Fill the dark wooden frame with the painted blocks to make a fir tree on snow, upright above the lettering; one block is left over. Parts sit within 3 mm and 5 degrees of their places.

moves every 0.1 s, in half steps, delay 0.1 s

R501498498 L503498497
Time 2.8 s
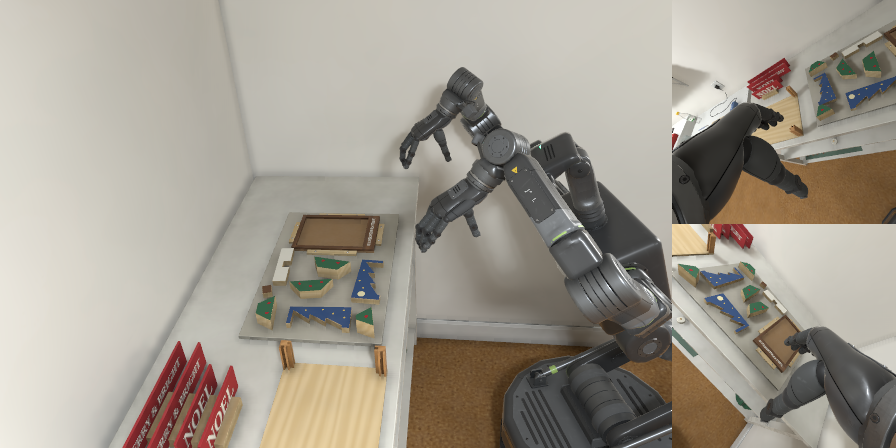C534 R543694595500600500401500487096t515488623i521606624m504606625r487607622l472604602e592696653 L542682491500600500599500514096t515512623i521394624m504394625r487393622l472396602e599674434

R504494499 L504494499
R506486499e495496497 L506486499e492498502
R508476498500500502500e493488497 L506476501500500502500e490494502
R506468499e497478497 L508468500e493484504
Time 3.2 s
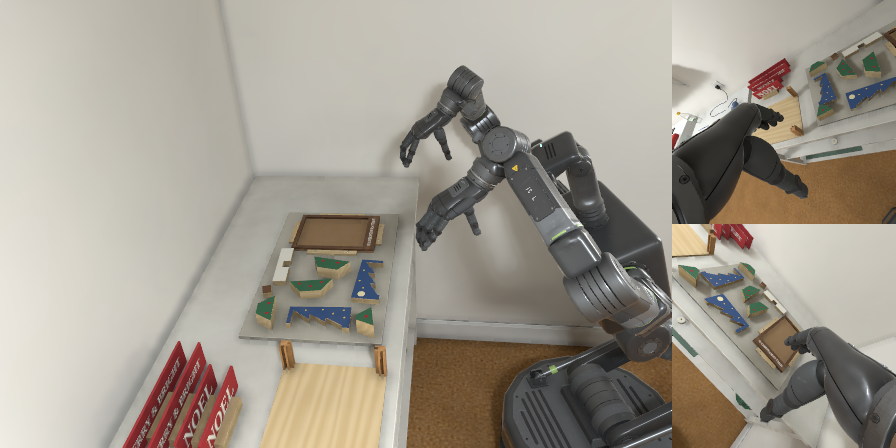C534 R544692595500600500401500486096t515488623i521606624m504606625r487607622l472604602e592696653 L542681491500600500599500514096t515512623i521394624m504394625r487393622l472396602e598674434

R506462499500500502500e500470498 L508462498e497476505
R506454499e501462498 L503456497e499468506
R504448499e503456495 L503450497e500462508
R504444499e503450493 L504444499500500502500e501460512
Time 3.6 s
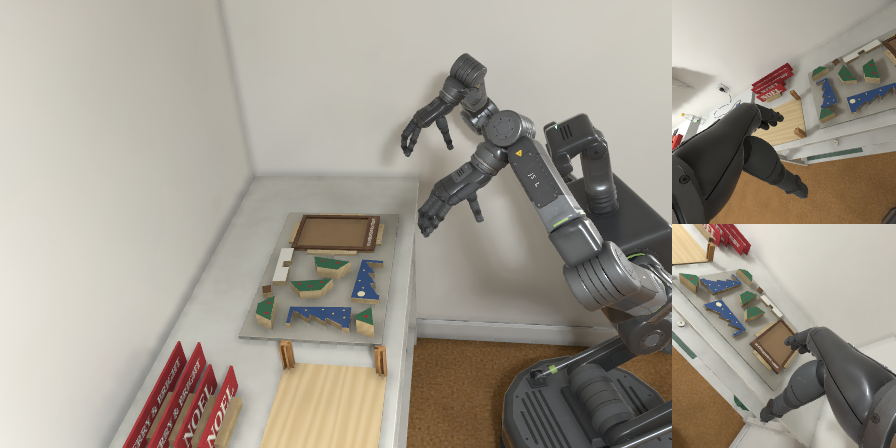C534 R545683595499600500401499486096t515488623i521606624m504606625r487607622l472604602e592690652 L543672491499600500599501514096t515512623i521394624m504394625r487393622l472396602e598668435

R501448498e505452495 L502448500e503460512
R501450498e507454496 L501452498e505460511
R501456498e508458498 L501458498e506462507
R501458498e510458500 L503458497e506462507
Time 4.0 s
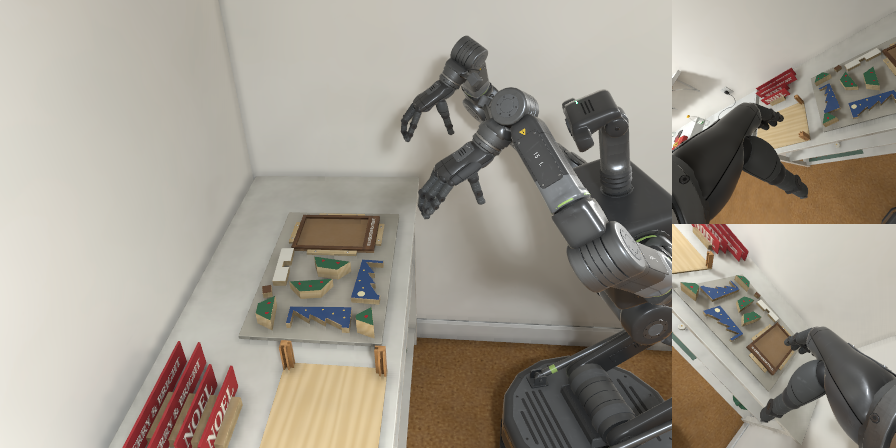C534 R545672595499600500401499486096t515488623i521606624m504606625r487607622l472604602e593677651 L543660491499600500599501514096t515512623i521394624m504394625r487393622l472396602e599658438

R501456498e508458498 L501456498e506462509
R501458498e505460497 L501458498e506464509
R501462498e508464498 L502464500e506466507
R501462498e508464500 L501464498e504468507
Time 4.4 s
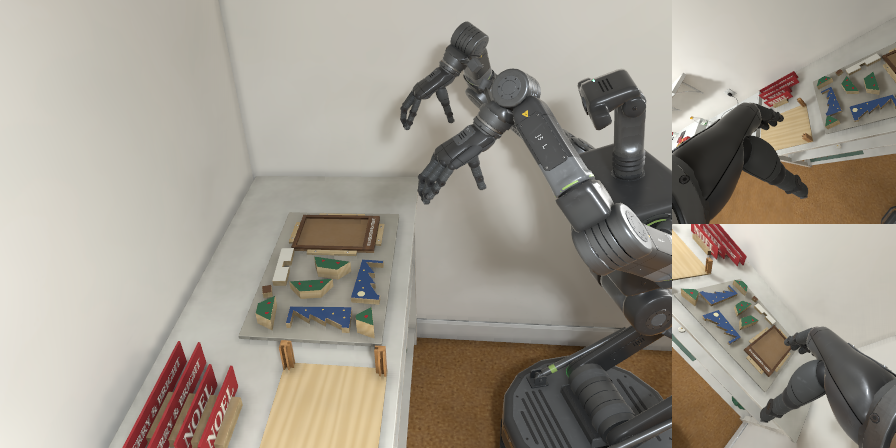C534 R545664595499600500401499486096t515488623i521606624m504606625r487607622l472604602e594670650 L543653491499600500599501514096t515512623i521394624m504394625r487393622l472396602e600652439

R504464499e506466501 L501466498e503468505
R504458499e506462499 L504460499e506464507
R501460498e508462498 L503462497e506464507
R501464498e506464499 L501466498e504468507
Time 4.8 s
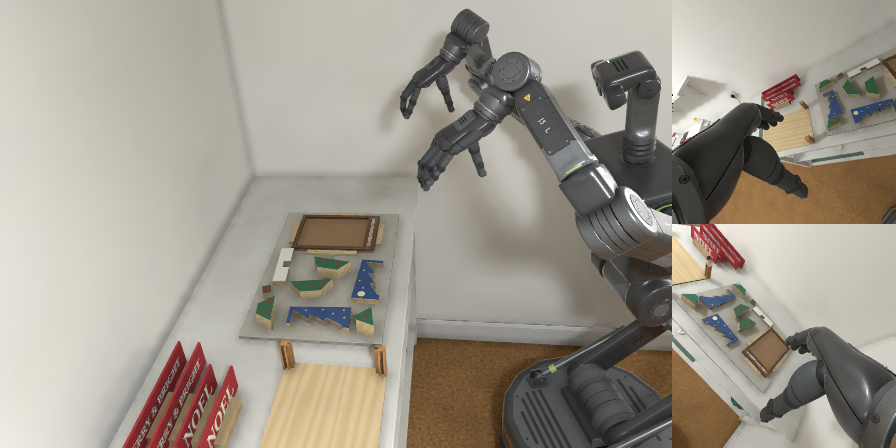C534 R545656595499600500401499486096t515488623i521606624m504606625r487607622l472604602e596662650 L543645492499600500599501514096t515512623i521394624m504394625r487393622l472396602e602645440

R501464498e504466499 L501464498500500500500e502470508
R501460498e503464497 L501460498e502466508
R501460498e503462497 L501460498e504464507
R501460498e503462497 L501462498e502466508
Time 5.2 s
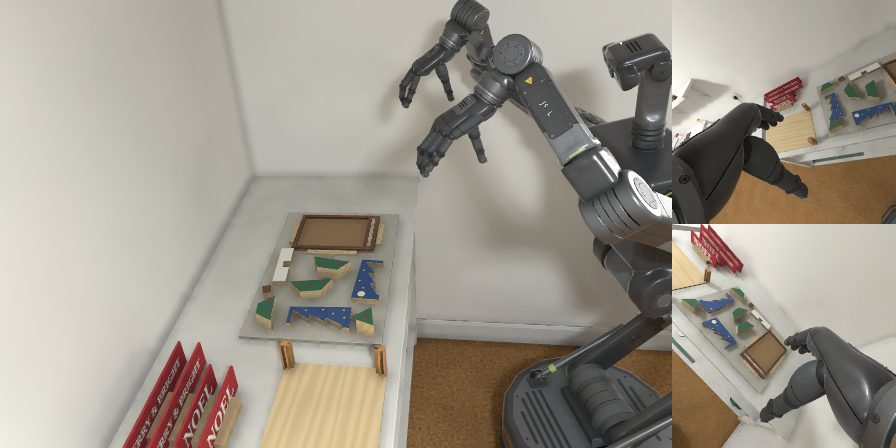C534 R544648595499600500401499486096t515488623i521606624m504606625r487607622l472604602e597653649 L543637491499600500599501514096t515512623i521394624m504394625r487393622l472396602e603636442

R501460498e503462497 L501460498500500500500e502466508
R501462498e504462499 L501462498e501466506
R501458498e504460499 L501460498e501464506
R501456498500500500500e503458497 L501458498500500500500e501464506
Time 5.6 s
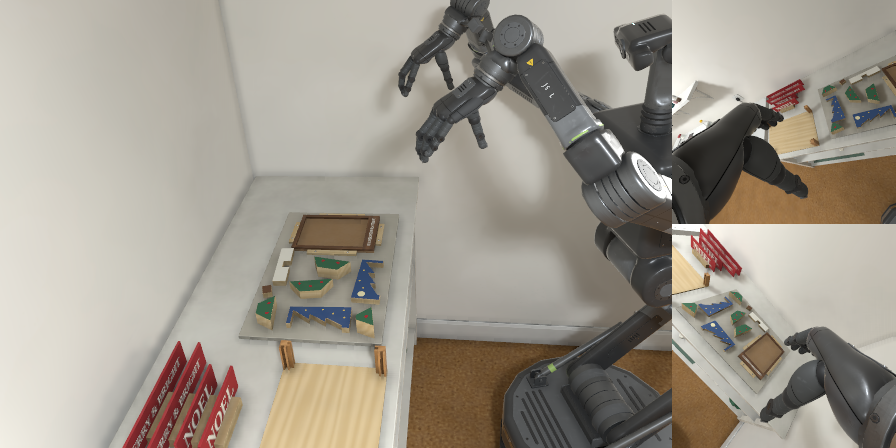C534 R544641595499600500401499487096t515488623i521606624m504606625r487607622l472604602e598647649 L543630491499600500599501514096t515512623i521394624m504394625r487393622l472396602e603631443

R503456497e501460498 L501458498e500464508
R501458498e501460498 L501460498e499464506
R501456498e501460498 L501458498500500500500e499464506
R501458498e501460498 L501456498e497464507
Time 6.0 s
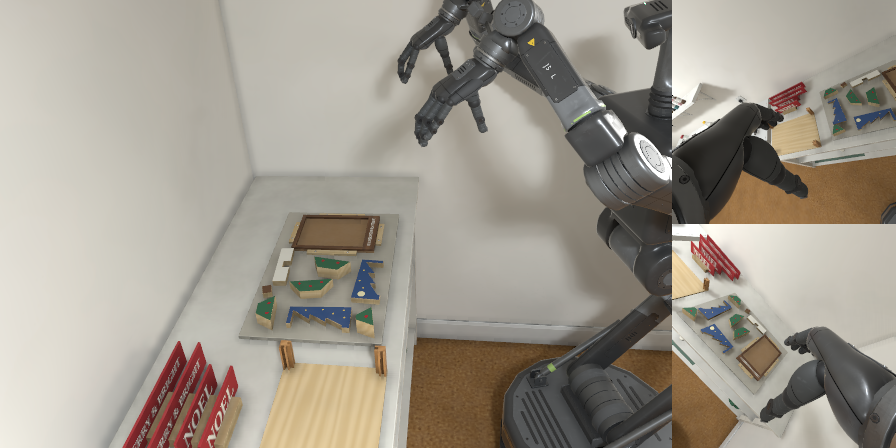C534 R544631595499600500401499486096t515488623i521606624m504606625r487607622l472604602e598636648 L542620491500600500599500514096t515512623i521394624m504394625r487393622l472396602e603621445

R501456498e500460498 L501458498e497464507
R501456498500500500500e499460496 L503458497e497466505
R503460497e499464496 L503460497e495470505
R503460497e498466499 L503462497e493470506
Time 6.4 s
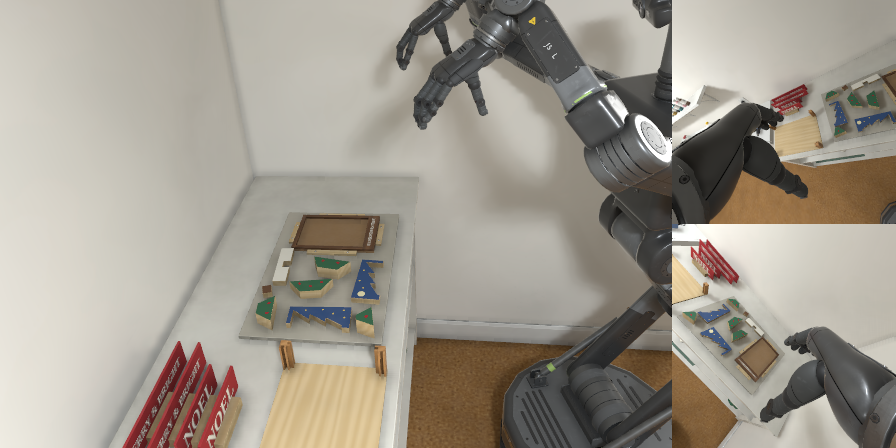C534 R543623595500600500401500487096t515488623i521606624m504606625r487607622l472604602e598628647 L542612491500600500599500514096t515512623i521394624m504394625r487393622l472396602e602614446

R503466497e498466500 L501466498500500500500e493472504
R501474498e499472502 L501474498e492478502
R502480500e498482500 L501482498e491490504
Re495494497 L503490497e491500506
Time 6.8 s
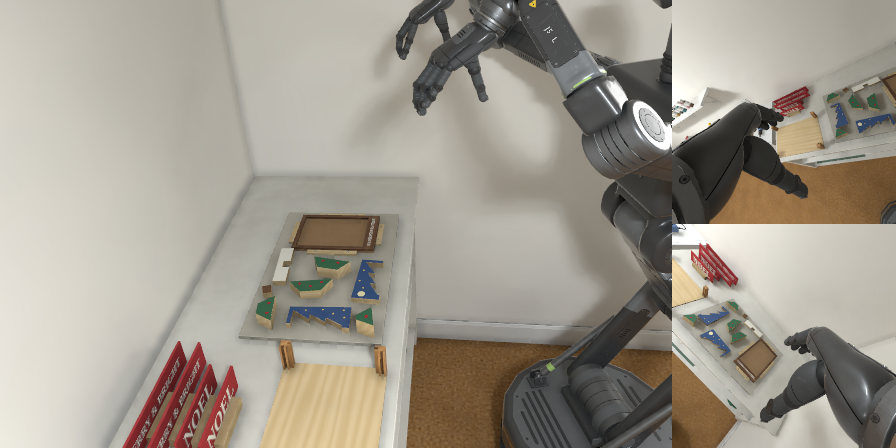C534 R543618595500600500401499486096t515488623i521606624m504606625r487607622l472604602e598623647 L542607491500600500599500514096t515512623i521394624m504394625r487393622l472396602e601610446

hold
hold
hold
hold
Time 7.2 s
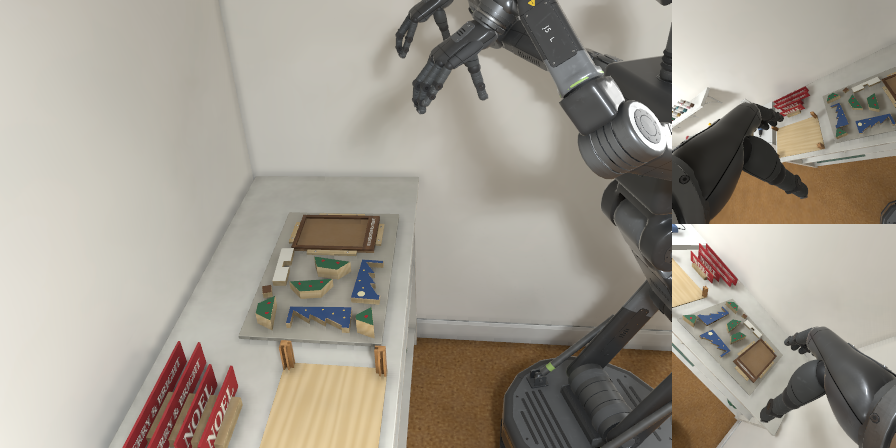C534 R543617595500600500401499487096t515488623i521606624m504606625r487607622l472604602e598622647 L542606491500600500599500514096t515512623i521394624m504394625r487393622l472396602e600610447

hold
B503501501
B511503502
B521505503
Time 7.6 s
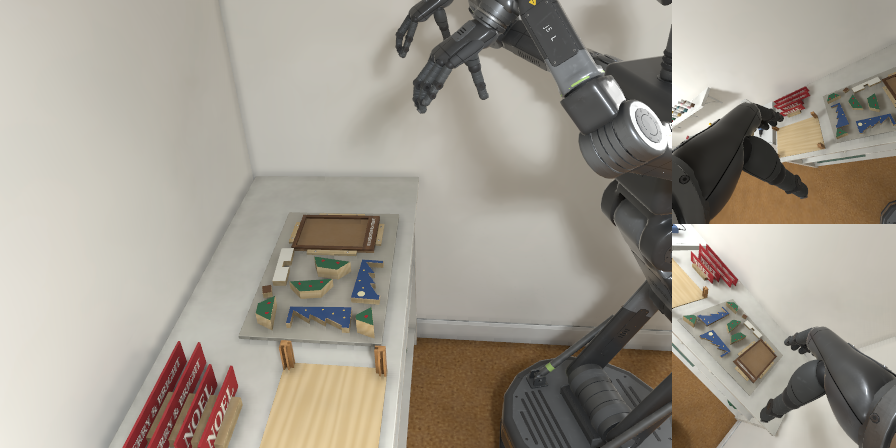C534 R543617595499600500401499486096t515488623i521606624m504606625r487607622l472604602e597622647 L542606491500600500599500514096t515512623i521394624m504394625r487393622l472396602e600610446

B531507504
B539509506
B546511507
B550512508
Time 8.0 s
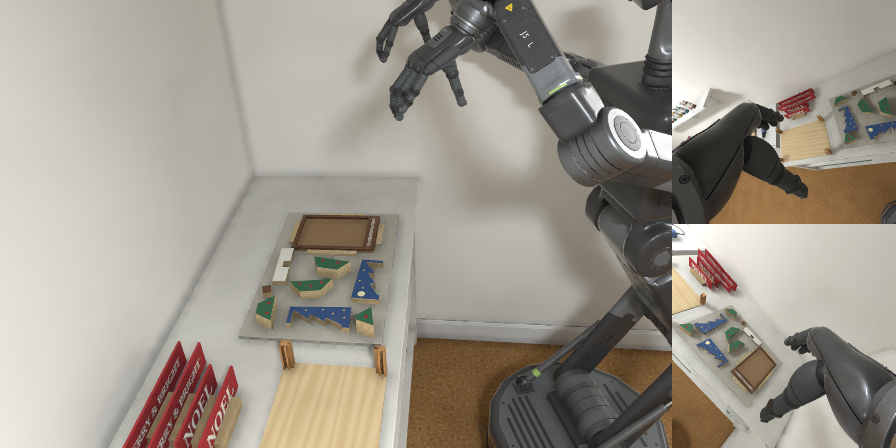C534 R528617587499600500401499485096t515488623i521606624m504606625r487607622l472604602e584622641 L528606483500600500599500515096t515512623i521394624m504394625r487393622l472396602e589610441

B554513509
B555513509
B554513508
B551512508
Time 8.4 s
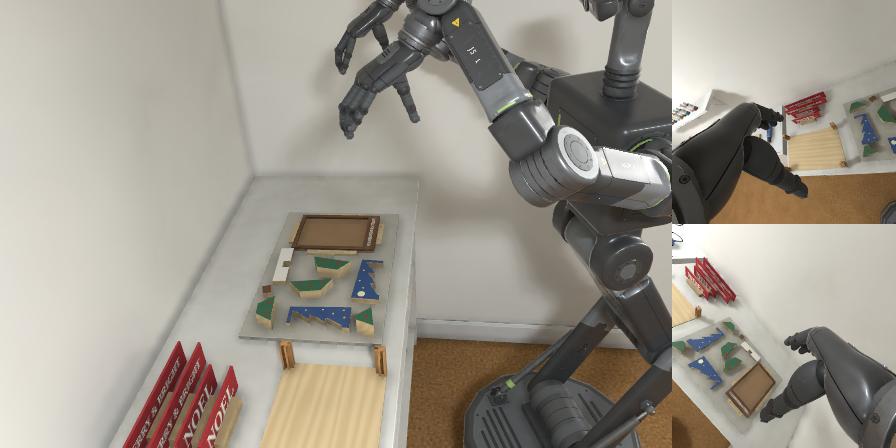C534 R503617575500600500402500482096t515488623i521606624m504606625r487607622l472604602e559622631 L506606471500600500598500518096t515512623i521394624m504394625r487393622l472396602e569610430

R506496499500500500500 B547511507
B541509506
B533508505
B524506504
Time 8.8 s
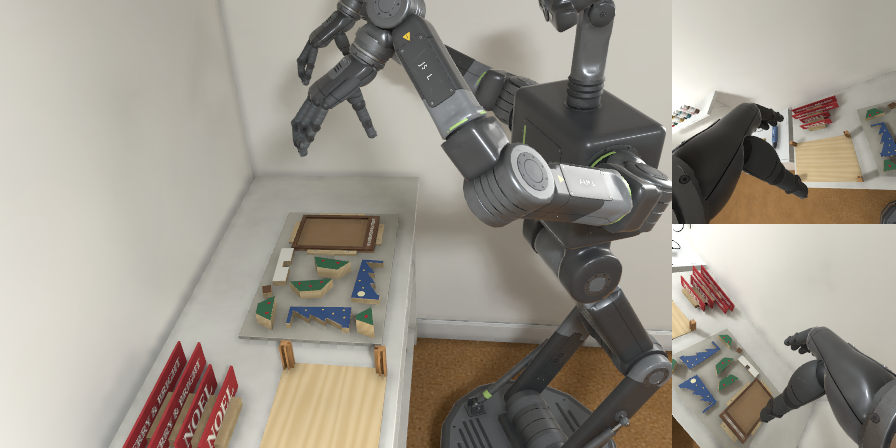C534 R484617564500600500402500480096t515488623i521606624m504606625r487607622l472604602e537622621 L489606460500600500598500520096t515512623i521394624m504394625r487393622l472396602e552610421

B515503503
hold
hold
B500500500
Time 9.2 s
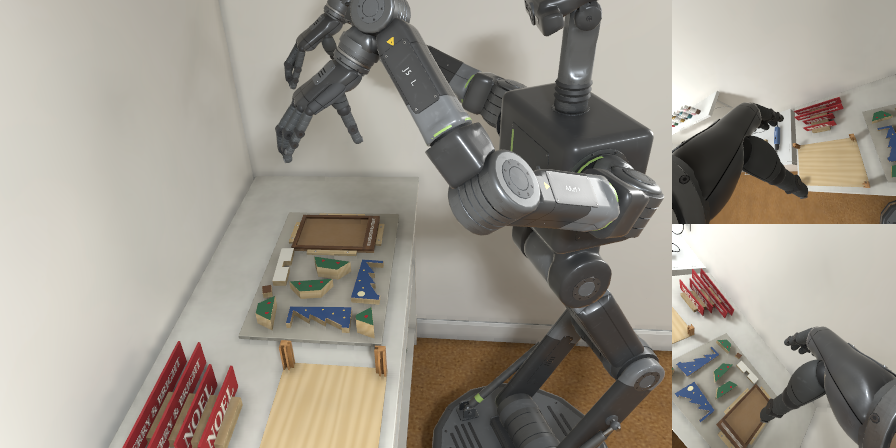C534 R479617561500600500402500479096t515488623i521606624m504606625r487607622l472604602e530622617 L485606457500600500598500521096t515512623i521394624m504394625r487393622l472396602e546610417

Rm500497500
Ri498500500m500480498r500487501l500497502
Ri496500500m501453483r500460494l502476507
Ri495500500m502445459r502440468l506444494
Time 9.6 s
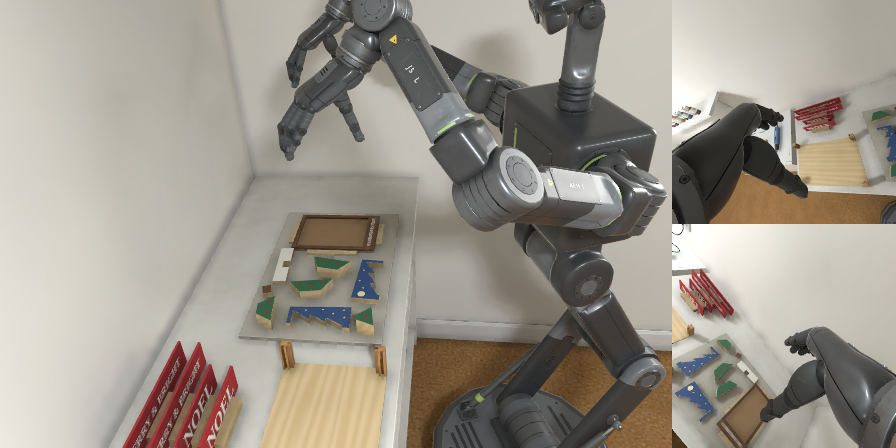C534 R478617561500600500402500480090t515488623i519606624m504581621r487589622l472597606e529622617 L484606457500600500598500521096t515512623i521394624m504394625r487393622l472396602e546610417

Rm502462455r503450451l507440465
Ri498500500m501486468r503477455l504464454
Rl501492468
Rl500501486 L503498497
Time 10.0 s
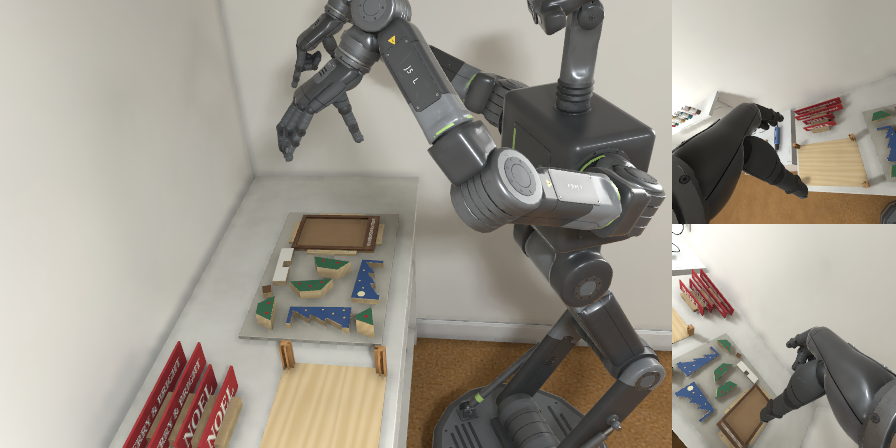C534 R479617561500600500402500480071t515488623i516605624m506544576r490540572l478538568e529622617 L485606458500600500598500521096t515512623i521394624m504394625r487393622l472396602e546610417

Rr500500497
R501500496l501500497
R504502491496500499500
R506504482491500496500
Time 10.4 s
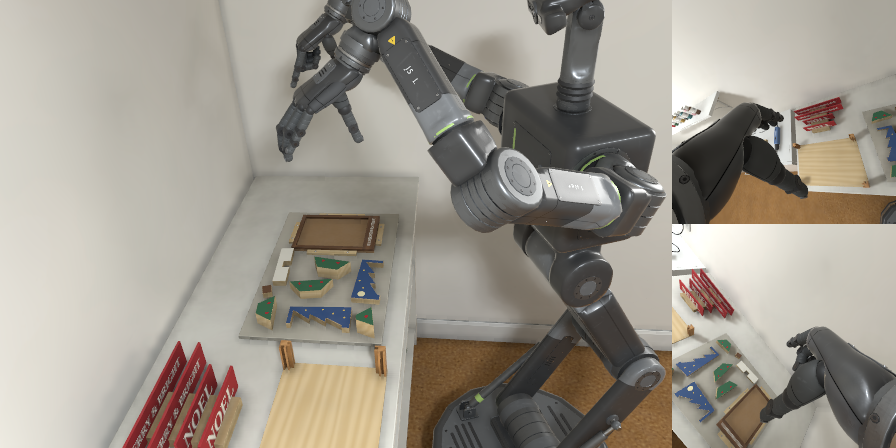C534 R479617561500600499402500480072t515488623i515606624m506544574r490540567l479539560e529622617 L484606457500600500598500521096t515512623i521394624m504394625r487393622l472396602e546610417

R508506473484500492500
R508510463477500489500e501506504
R511514452470500485500e504508507
R516514445464500480500e501512506
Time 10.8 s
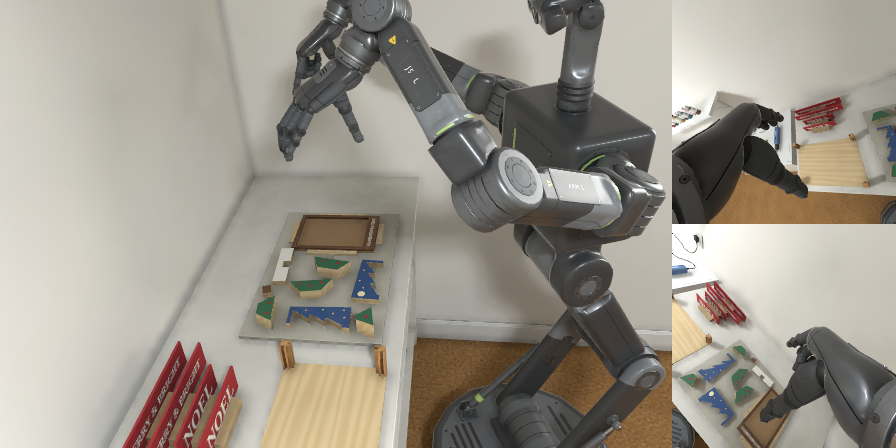C534 R480620554506599486402503479072t515488623i515606624m506544574r490540566l479539560e529624617 L485606457500600500598500521096t515512623i521394624m504394625r487393622l472396602e546610417

R520514438457502473500e499516504
R525510430451506468500e499516504
R530504427445508460500e502518508
R534496426441510450500e502524510
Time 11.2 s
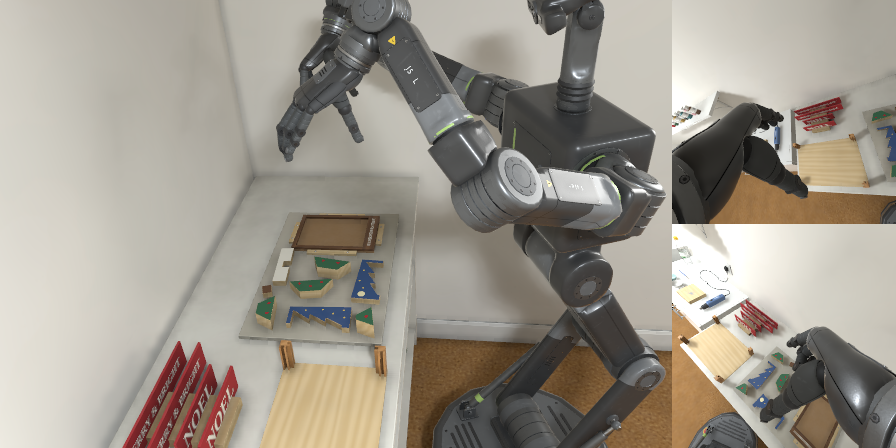C534 R484622539524586455404516479072t515488623i515606624m506544574r490540566l479539560e529626618 L485606457500600500598500521096t515512623i521394624m504394625r487393622l472396602e546610417

R534484428439514441500e502526510
R531474433436518429500e502524508
R525462441435520419500e504522509
R515452451435522409500e504524509
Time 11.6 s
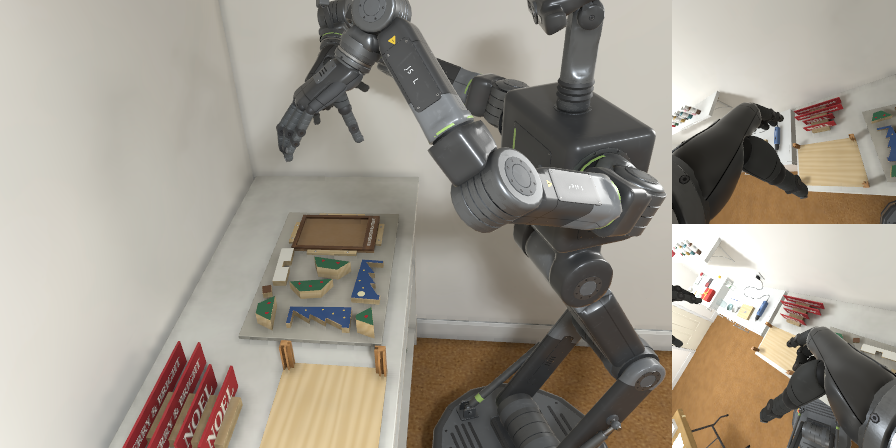C534 R491617524546539421416547474072t515488623i515606624m506544574r490540566l479539560e530631620 L485606457500600500598500521096t515512623i521394624m504394625r487393622l472396602e546610417

R499446463435524398500e504526509
R480444478436524388500e504530509
R459448493436524378500e507532511
R436460509438524371500e511528514
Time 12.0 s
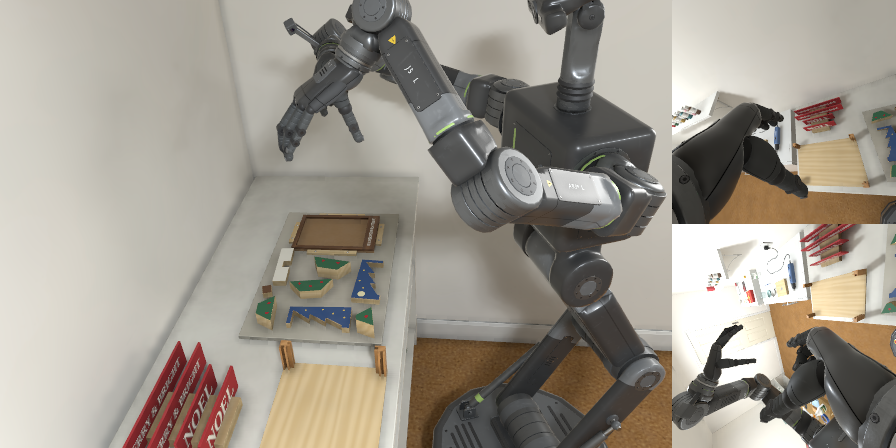C534 R488603517532465412460579454072t515488623i515606624m506544574r490540566l479539560e531636622 L485606457500600500598500521096t515512623i521394624m504394625r487393622l472396602e546610417

R413480523438522363500e509526510
R393504536439522356500
R379536545438522352500
R370572551436524353500
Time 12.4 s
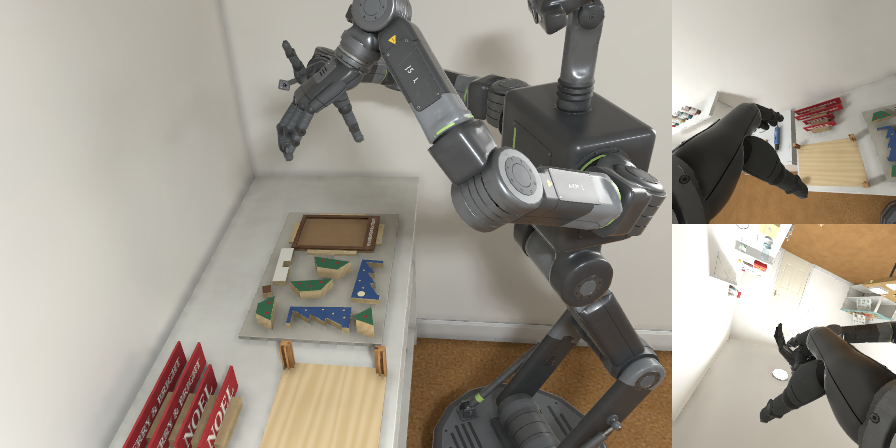C534 R462601526449434444530547417072t515488623i515606624m506544574r490540566l479539560e533643625 L485606457500600500598500521096t515512623i521394624m504394625r487393622l472396602e546610417

R369606554437526355500
R378636556438530361500
R390662557439534366500
R408676555442540376500
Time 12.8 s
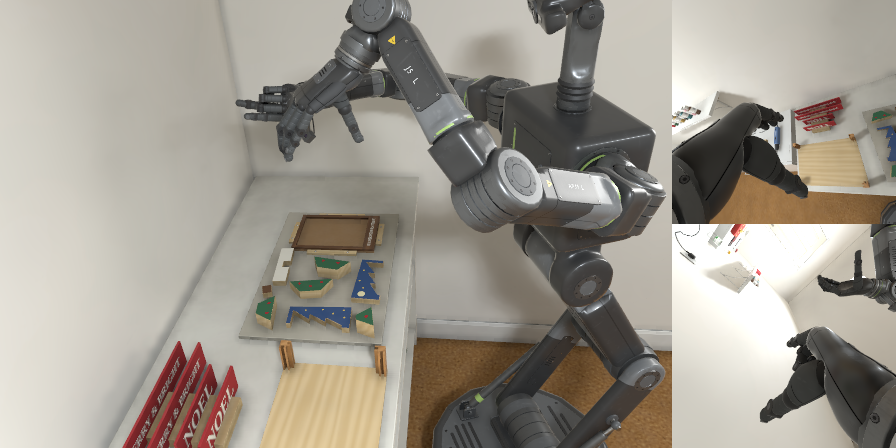C534 R436626538404488476526479406072t515488623i515606624m506544574r490540566l479539560e533647624 L485606457500600500598500521096t515512623i521394624m504394625r487393622l472396602e546610417

R429686554446546383500e486530483
R449690553450552393500e483526479
R469682553455556404500e482526477
R489670550461558415500e485522479
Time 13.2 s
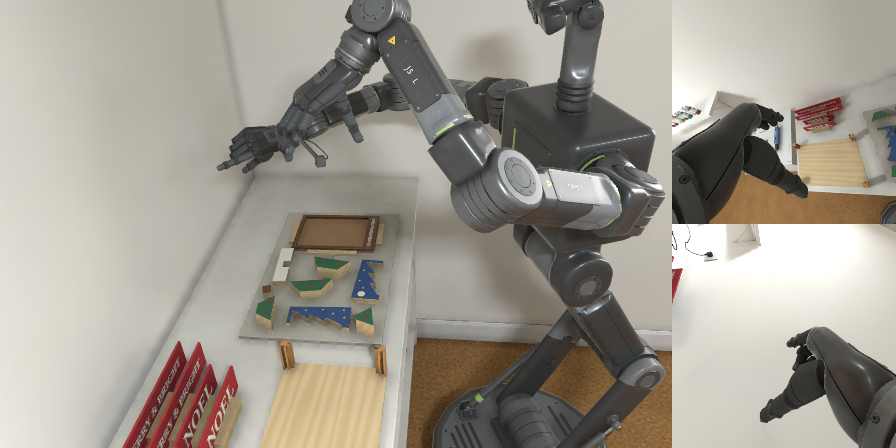C534 R423668551420559498462446425072t515488623i515606624m506544574r490540566l479539560e530653621 L485606457500600500598500521096t515512623i521394624m504394625r487393622l472396602e546610417

R503662547467558423500e484524477
R515646544472558433500e484526475
R524628540478556442500e486524477
R529610534482552451500e487518479
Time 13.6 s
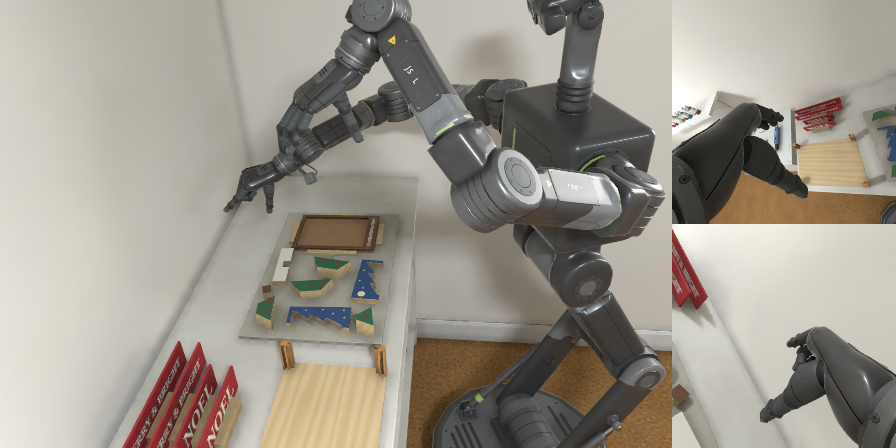C534 R425703561462592503413466464072t515488623i515606624m506544574r490540566l479539560e527658617 L485606457500600500598500521096t515512623i521394624m504394625r487393622l472396602e546610417

R532594531488546458500e490516482
R531574526492540467500e492516483
R530560522494536473500e492514485
R526546514497528480500e493508487
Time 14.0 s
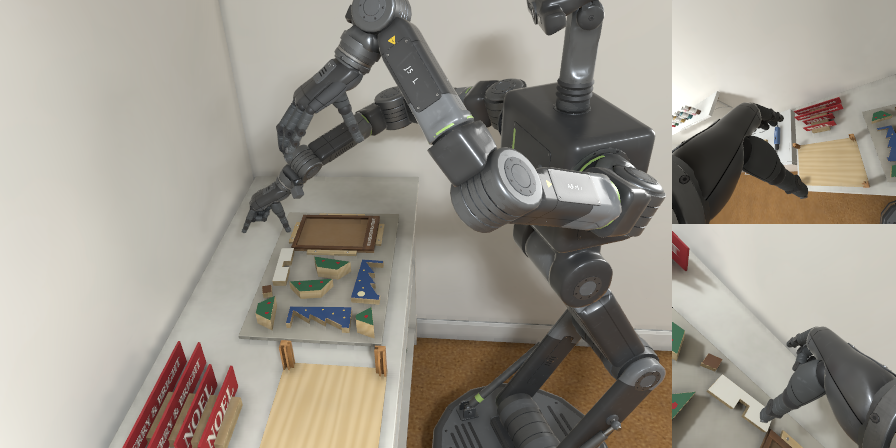C534 R432723567490600501401491497072t515488623i515606624m506544574r490540566l479539560e525662614 L485606457500600500598500521096t515512623i521394624m504394625r487393622l472396602e546610417

R519530510499518486500e496508491
R512514505500510492500e496504493
R507504503499506496500
R504498499
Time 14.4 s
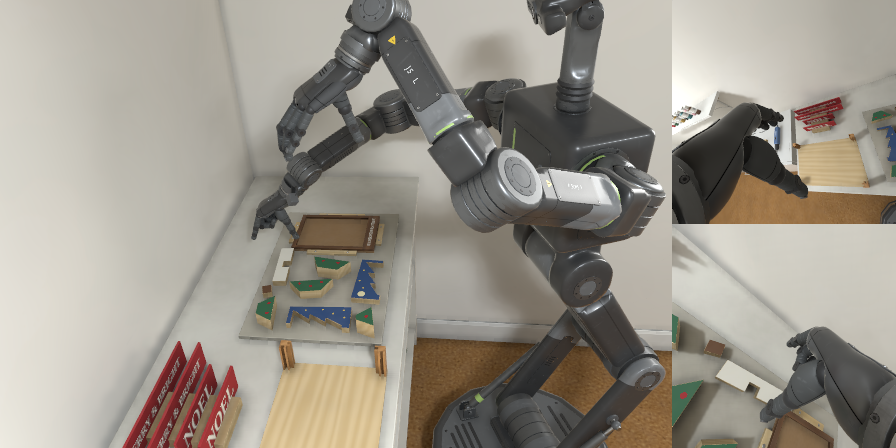C534 R436729569500600500400500509072t515488623i515606624m506544574r490540566l479539560e524663612 L485606457500600500598500521096t515512623i521394624m504394625r487393622l472396602e546610417

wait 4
R503496497
R503494497
R503494497
hold
hold
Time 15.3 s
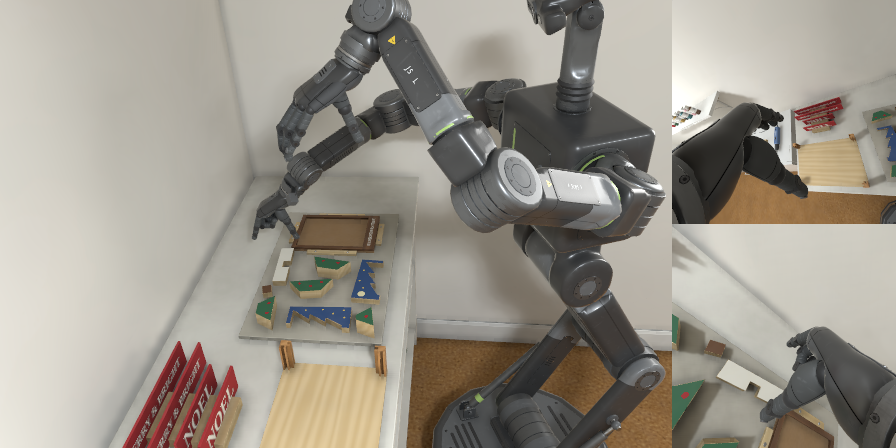C534 R436729569500600500400500510072t515488623i515606624m506544574r490540566l479539560e524663612 L485606457500600500598500521096t515512623i521394624m504394625r487393622l472396602e546610417

R502498500t500501500i500499500
R502502500t500506502i500494502
R504508499t500511501i500489501
R503512497t500515501i500485501
R503514497i500488500
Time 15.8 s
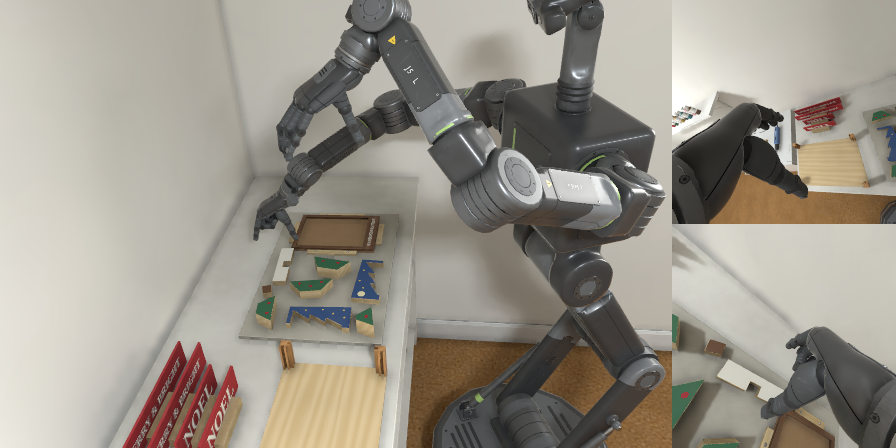C534 R436730569500600500400500510063t515494625i515599626m506544574r490540566l479539560e524664612 L485606457500600500598500521096t515512623i521394624m504394625r487393622l472396602e546610417

R501514498t500510500i500489500
R502514500t500512500i500488500
R502514500t500512500i500489500
R502514500t500510500i500488500
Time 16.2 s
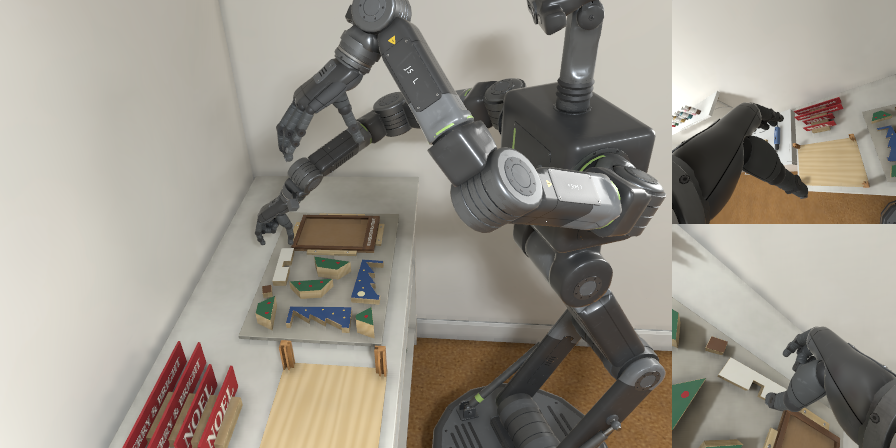C534 R436733569500600500400500510039t515509625i515582626m506544574r490540566l479539560e524665611 L485606457500600500598500521096t515512623i521394624m504394625r487393622l472396602e546610417

R504516499t500509500i500489500
R504516499t500509500i500495500
R501514498t500502499i500495499
R501514498t501515496i502482495m501500498r500501498l500500498
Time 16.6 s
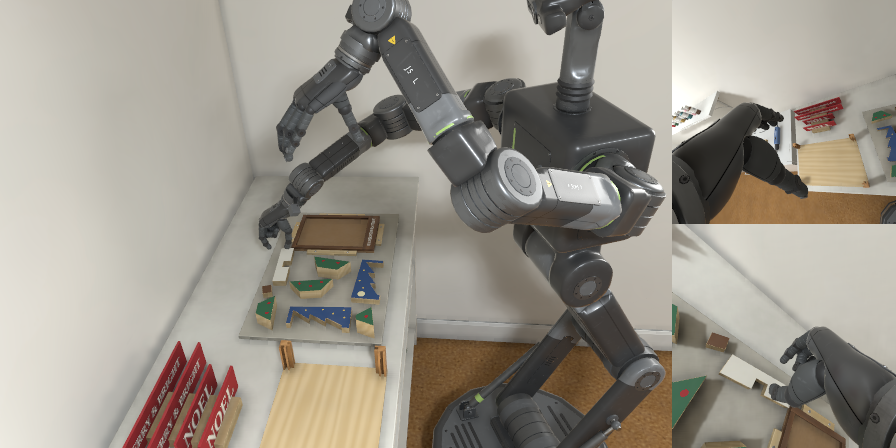C534 R436737569500600500400500510020t515521625i516570626m506544574r490540566l479539560e524667610 L485606457500600500598500521096t515512623i521394624m504394625r487393622l472396602e546610417

R502514500t500503500i499499500m501500500r500501500l500500499
R504514499t500510498i500493498m500500499r500500499
R503514497t499496502i498509502m500500501r500500501l500500501
R501514498
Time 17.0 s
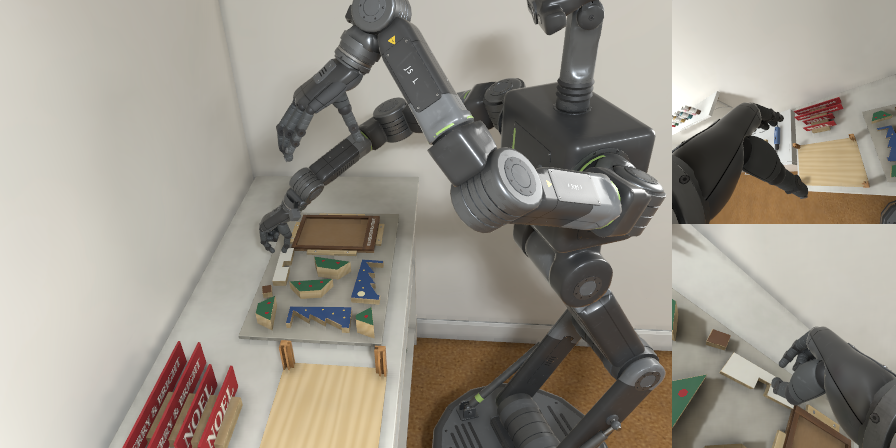C534 R436741569500600500400500510006t515531623i516561624m506544573r490540565l479539559e524669609 L485606457500600500598500521096t515512623i521394624m504394625r487393622l472396602e546610417

R502512500m500500501
R502510500
hold
R502500500
